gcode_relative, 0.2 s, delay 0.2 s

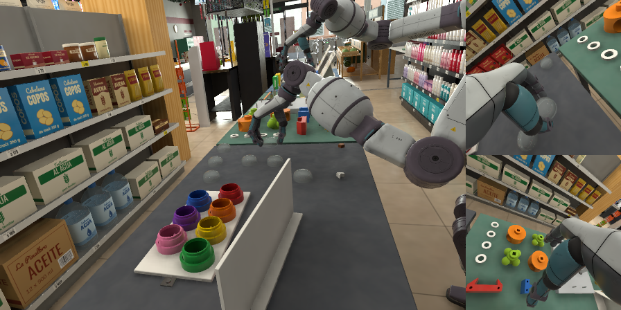R 764 58 272, 0 0 -100, 100 0 0, 119, tips 21 -14 152, 30 130 154, 6 130 155. L 706 432 57, 0 0 -100, -94 -35 0, 48, tips 21 -23 153, 30 -92 154, 6 -90 154. Base. Camera 179 1320 402, 58 -73 -35, -80 -58 -12

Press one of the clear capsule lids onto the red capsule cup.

T2 G91 G1 X-8.6 Y43.2 Z10.6 A0.0 B0.0 C0.0 S46.6
T2 M100 (thumb) -0.2 1.8 0.0
T2 M100 (index) 0.0 -1.2 -0.2
T2 M100 (middle) 0.0 -1.0 1.3
